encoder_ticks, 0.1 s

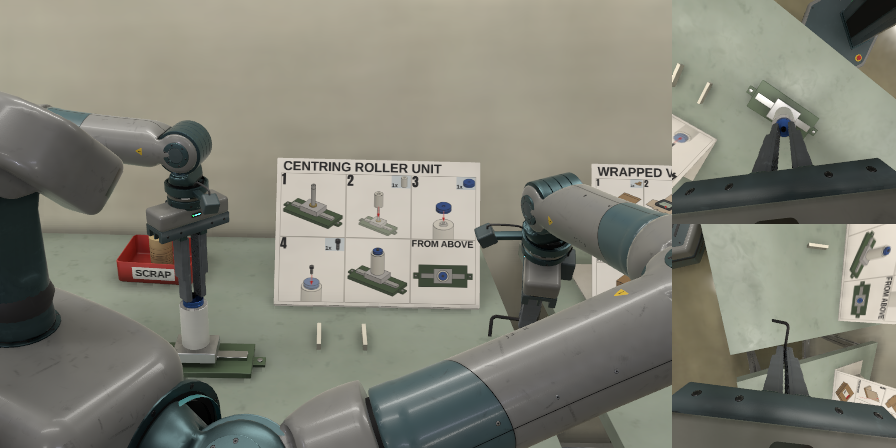R joints 122 48 -123 98 -81 59 -62, 706 -314 1000, 36 11 -93, 88 28 37, 4. L joints 106 45 -97 116 -78 89 -37, 532 212 970, 0 0 -100, -96 30 0, 16. Torso joints 633. Base. Camera -300 -517 1625, 79 43 -43, 49 -87 3
3434,2596,644,3160,1128,2723,1340,4,3249,2557,944,3369,1155,3058,1631,16,633,0,0,2048

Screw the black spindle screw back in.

3434,2596,644,3160,1128,2723,1340,0,3271,2555,914,3368,1165,3038,2041,16,633,0,0,2048
